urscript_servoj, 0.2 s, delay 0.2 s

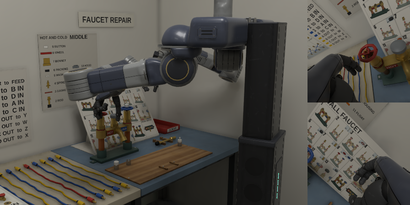R joints 70 74 -70 110 59 -83 35, 491 -303 1092, 0 0 -100, 100 -5 0, 30, tips 15 24 124, 24 69 126, 6 69 125, -10 40 66, -21 39 60. L joints 21 80 -89 104 43 -93 87, 485 33 1027, 0 0 -100, -99 -11 0, 68, tips 15 -5 124, 24 -88 126, 7 -88 125, -10 -41 65, -22 -39 59. Torso joints 645. Base. Camera -394 1158 1380, 50 -84 -20, -86 -51 0
servoj([1.2183, 1.2947, -1.2221, 1.9153, 1.0288, -1.4538, 0.6051]) # right
rq_move(176) # right
set_thumb([0.015, 0.024, 0.124]) # right
set_index([0.024, 0.069, 0.126]) # right
set_middle([0.006, 0.069, 0.125]) # right
set_ring([-0.010, 0.040, 0.066]) # right
set_little([-0.021, 0.039, 0.060]) # right
servoj([0.3659, 1.3925, -1.5450, 1.8146, 0.7542, -1.6163, 1.5160]) # left
rq_move(74) # left
set_thumb([0.015, -0.005, 0.124]) # left
set_index([0.024, -0.088, 0.126]) # left
set_middle([0.007, -0.088, 0.125]) # left
set_ring([-0.010, -0.041, 0.065]) # left
set_little([-0.022, -0.039, 0.059]) # left
set_torso([0.645])
set_base([0.000, 0.000, 0.0000])

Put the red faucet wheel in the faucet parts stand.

rq_move(175) # right
set_index([0.023, 0.069, 0.126]) # right
set_middle([0.007, 0.069, 0.125]) # right
set_ring([-0.010, 0.041, 0.066]) # right
set_little([-0.020, 0.039, 0.060]) # right
servoj([0.2114, 1.4643, -1.4580, 1.5252, 0.8169, -1.5834, 1.4158]) # left
rq_move(73) # left
set_thumb([0.015, -0.004, 0.125]) # left
set_ring([-0.010, -0.040, 0.066]) # left
set_little([-0.021, -0.039, 0.060]) # left
set_base([0.000, 0.000, -0.0001])
